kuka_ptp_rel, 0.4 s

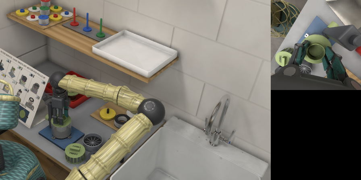R joints 121 28 83 118 -63 -85 -11, 538 40 121, 0 -1 -100, 99 15 -1, 54. Torso joints 398. Base. Camera -576 -673 1261, 78 23 -58, 35 -93 10

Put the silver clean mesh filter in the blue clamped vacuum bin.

PTP_REL {A1 -0.05, A2 0.02, A3 0.02, A4 -0.07, A5 0.14, A6 0.00, A7 -0.08}
GRIP(72.9)
